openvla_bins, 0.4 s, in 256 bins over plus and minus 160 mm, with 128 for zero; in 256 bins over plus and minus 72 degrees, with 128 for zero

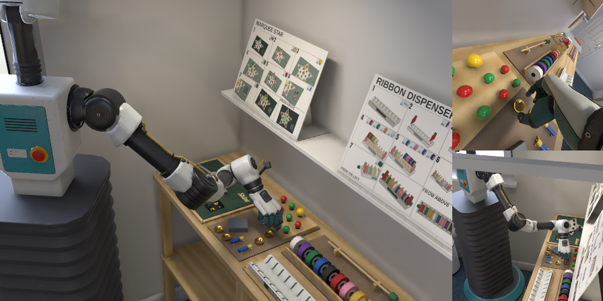R 148 257 1812, -1 87 48, 75 33 -57, 25, tips 15 18 125, 15 74 125, 7 43 74, -10 40 66, -21 39 59. Base. Camera 1160, 1 -87 -49

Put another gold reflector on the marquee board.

128 142 135 128 128 127 69 128 128 128 128 128 128 128 128 128 128 128 128 128 128 128 128 128 128
